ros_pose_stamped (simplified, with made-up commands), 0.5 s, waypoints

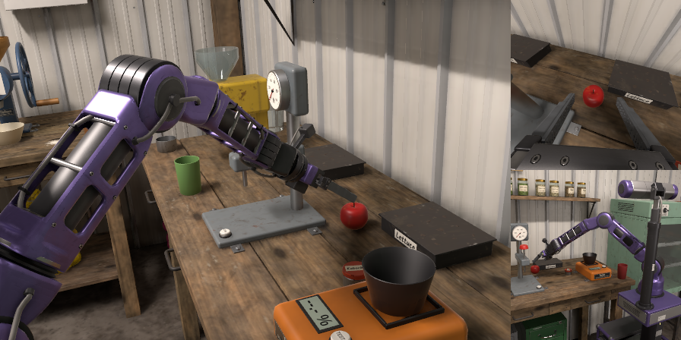R 667 425 113, 77 21 -61, 26 -97 -1, 80. Camera 201 -511 565, 27 90 -35, 95 -31 -7
pose: {position: {x: 0.6672, y: 0.4253, z: 0.1127}, orientation: {x: -0.888, y: -0.115, z: -0.440, w: 0.062}}
gripper: {position: 0.0800}

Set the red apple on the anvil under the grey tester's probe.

pose: {position: {x: 0.6615, y: 0.4293, z: 0.0904}, orientation: {x: -0.899, y: -0.088, z: -0.426, w: 0.045}}
